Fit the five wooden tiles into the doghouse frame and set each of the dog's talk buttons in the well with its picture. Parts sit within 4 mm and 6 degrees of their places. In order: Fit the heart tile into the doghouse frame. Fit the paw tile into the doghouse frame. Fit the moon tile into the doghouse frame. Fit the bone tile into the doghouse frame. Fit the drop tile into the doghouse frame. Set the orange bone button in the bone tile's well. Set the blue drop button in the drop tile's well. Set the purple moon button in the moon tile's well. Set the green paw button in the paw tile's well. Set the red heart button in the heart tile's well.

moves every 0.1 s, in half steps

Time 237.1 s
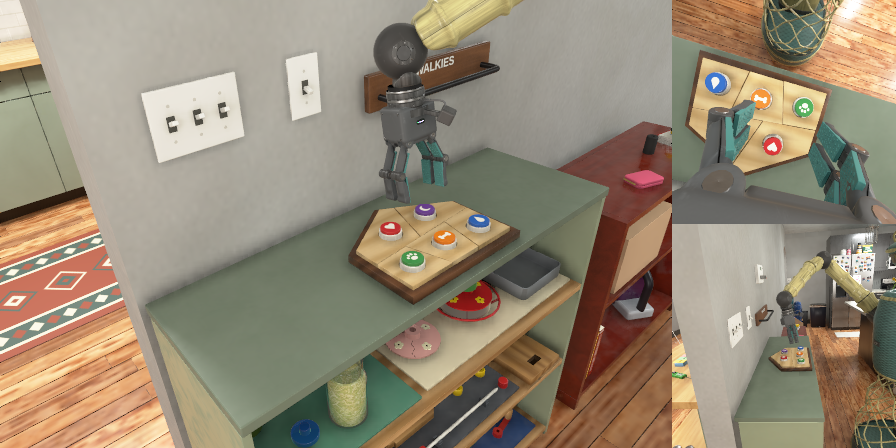C531 R532603454512598485422499438080e633497469

R516478479e518486492
R508488488e510494495
R502494494e504498498
hold
hold
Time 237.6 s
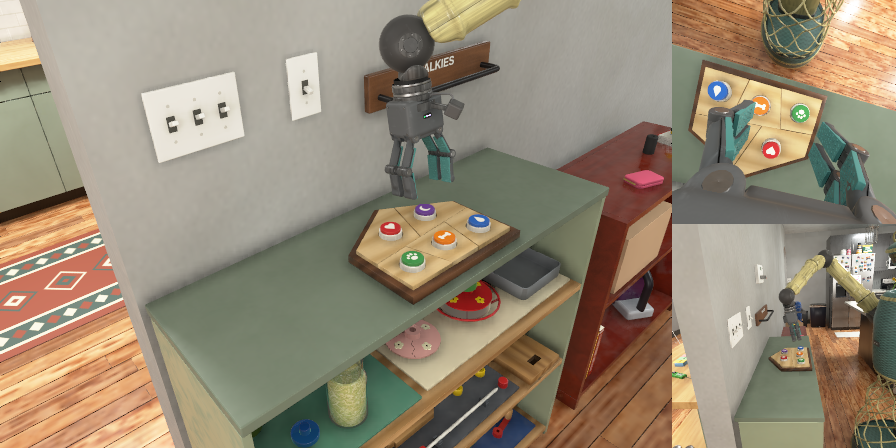C531 R533601452512598484422500438080e636495468

hold
R500500500
hold
hold
hold
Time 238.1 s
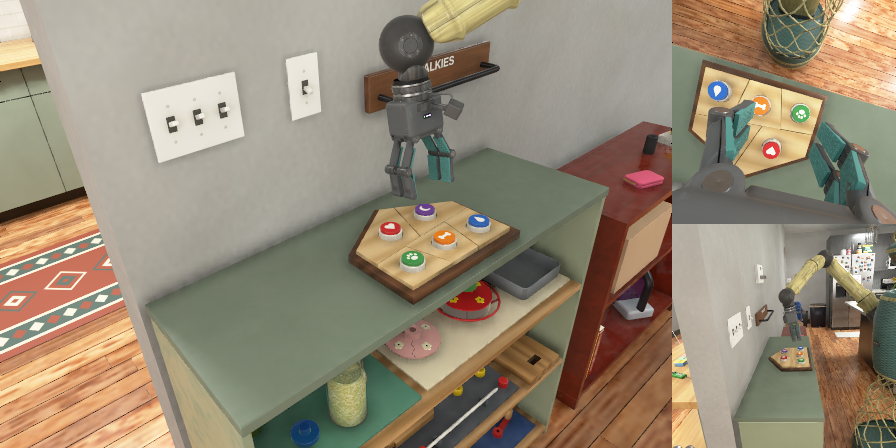C531 R533601452512598484422500438080e636495468

hold
hold
hold
hold
hold
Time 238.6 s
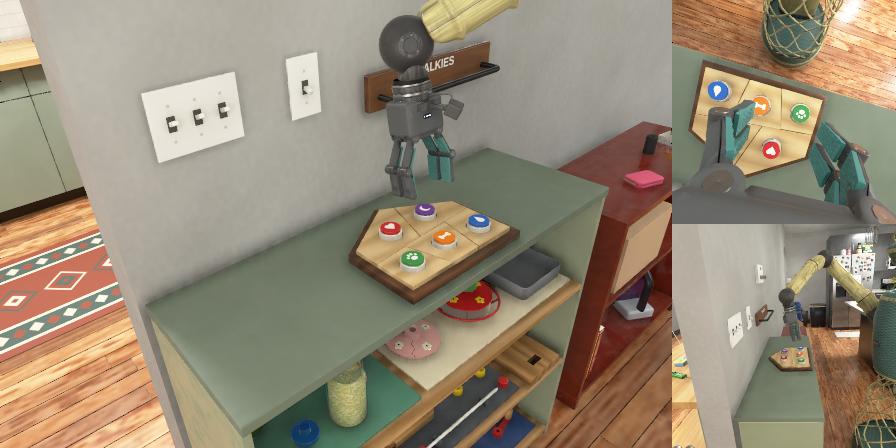C531 R533601452512598484422500438080e636495468

done
